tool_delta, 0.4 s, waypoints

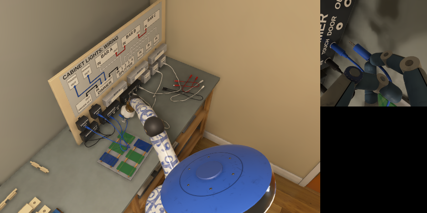R -244 1304 1035, -38 89 24, 73 45 -51, 12, tips 0 28 100, 7 -1 141, -7 -2 142. Base. Camera 1360, 0 76 65, 100 0 0

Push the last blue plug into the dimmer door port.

R502481518501500499503t500500500i485498490m515499492
